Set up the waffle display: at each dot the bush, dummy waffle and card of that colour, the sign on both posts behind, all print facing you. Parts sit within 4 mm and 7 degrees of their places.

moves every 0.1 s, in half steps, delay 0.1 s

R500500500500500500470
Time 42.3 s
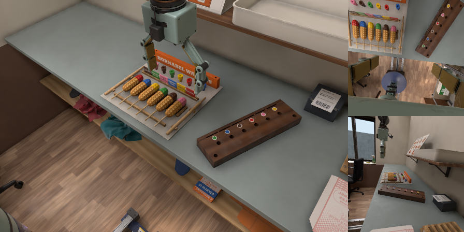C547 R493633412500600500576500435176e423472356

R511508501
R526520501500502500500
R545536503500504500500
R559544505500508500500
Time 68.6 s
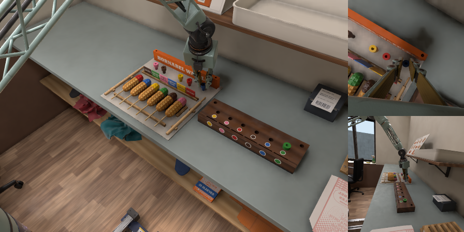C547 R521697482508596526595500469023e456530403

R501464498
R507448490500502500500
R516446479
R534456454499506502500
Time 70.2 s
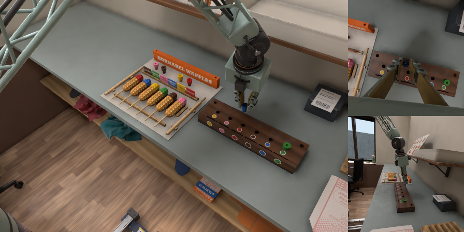C547 R560680425515596524582502442023e473516365

R561494414498514499500
R561498415498514499500
R556504420498512499500
R545516435498508499500
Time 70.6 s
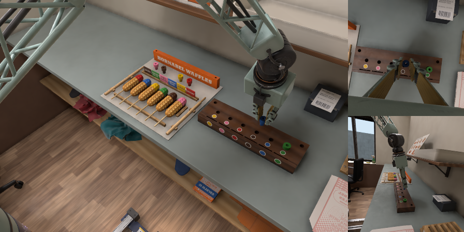C547 R573680407516596522576502435023e479518354

R533528451498506499500
R518534475
R507528490
R500516500
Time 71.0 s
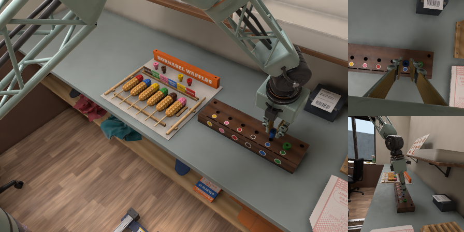C547 R577686400517596522574502433023e484522351

hold
hold
hold
R500506500
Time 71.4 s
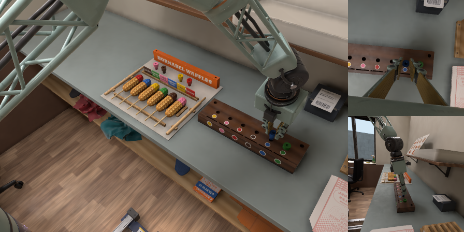C547 R577686400517596521574501433023e484522352

R500510500498500499500
R500510500
R500506500
R500508500
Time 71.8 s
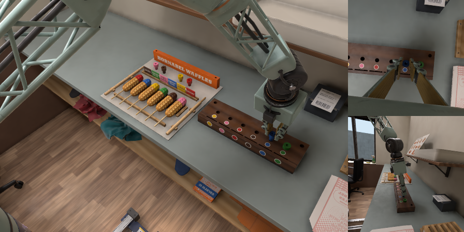C547 R577688400518596520574500433023e484523353

R500510500
hold
hold
hold
R500508500
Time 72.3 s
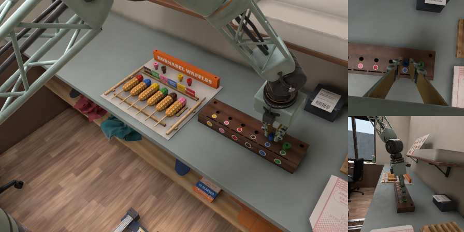C547 R577689400518596520574501433023e485524353

R500514500
R500516500
R500512500
R500508500501500498500
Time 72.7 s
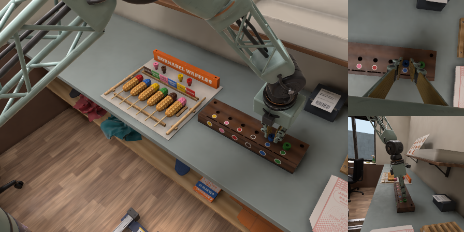C547 R577692400518596520574501433023e486526353

R500506500501502498500
R500504500500512500500
R499504502500522500500
R499504502500526500500
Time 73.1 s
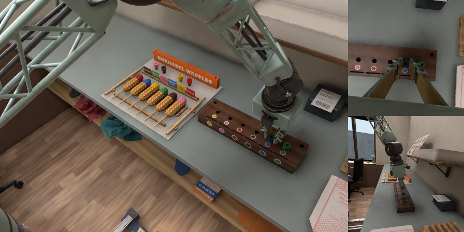C547 R577693400519596520570500429023e485526354

R499504502500526500500
R500504500499518502500
hold
hold
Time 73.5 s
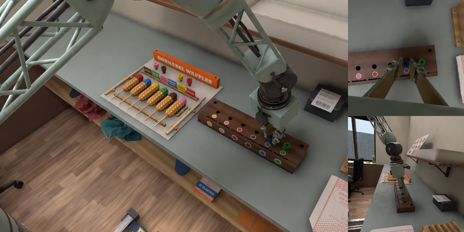C547 R577693400522596516558500419023e484525356

hold
R500500500
R500496500
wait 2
R500500500500492500500
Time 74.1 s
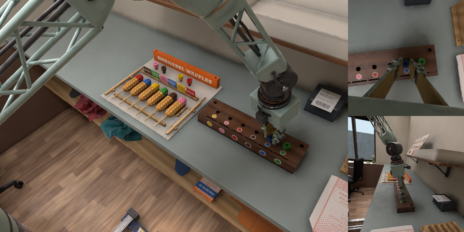C547 R577693400522596516558500419023e484525356

R500502500500482500500
R500504500500480500500
R500502500500480500500
R500500500500486500500
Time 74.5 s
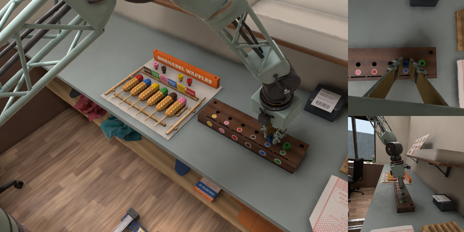C547 R577693400520596519568500427023e485526354

R500496500
hold
hold
R500500500500494500500
R500502500500490500500
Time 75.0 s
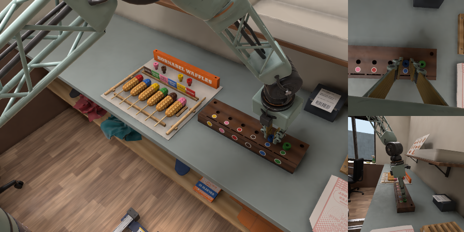C547 R577693400519596519571500430023e485526354

R498500499500492500500
R498496499
hold
hold
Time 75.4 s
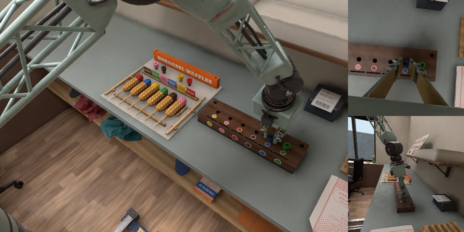C547 R577692400518596520574500432023e485526353

hold
hold
R500504500
R500506500500502500500
R500506500500516500500
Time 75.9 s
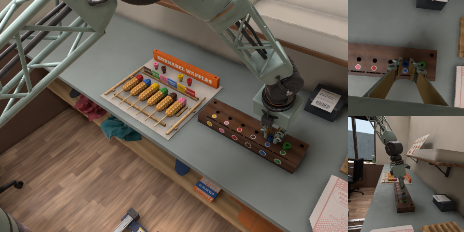C547 R577693400518596520573500432023e486526353

R500504500500530500500
R499504502500536500500
R499504502500538500500
R499504502502538501500
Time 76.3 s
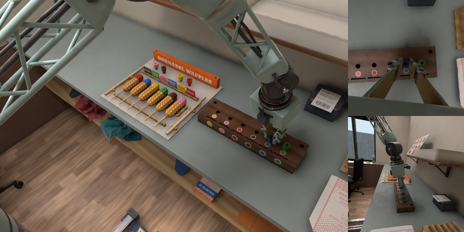C547 R577693400522596517560500420023e484525355

R499504502502536501500
R499504502502522501500
hold
R499504502502502501500
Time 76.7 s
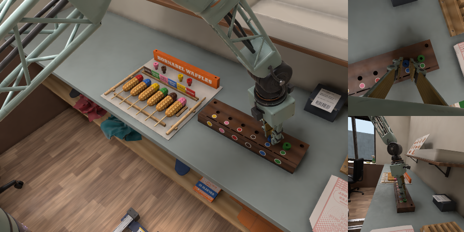C547 R577693400525596511541500409023e483525358

hold
hold
R499504502500502500513
hold
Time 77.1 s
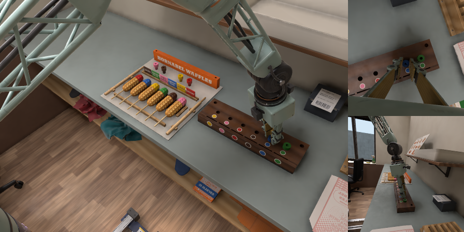C547 R577693400525596511540500408023e483525359

hold
hold
hold
hold
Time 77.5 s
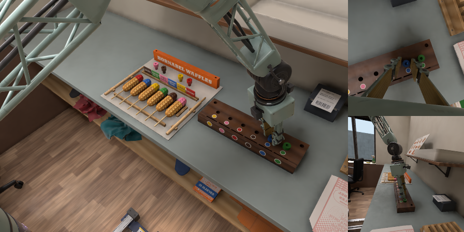C547 R577693400525596511540500408036e482525359

R500482500500500500504
R497460503
R480440520500496500500
R464438541500492500500
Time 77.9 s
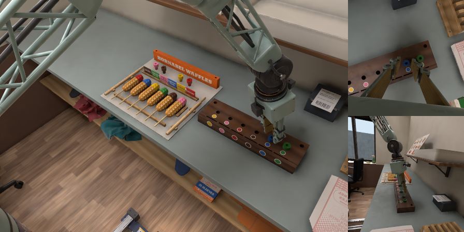C547 R575686401525596512541500409040e479520358

R448444562499490502500
R437454570499488502500
R430466576499484502500
R429474580499482502500
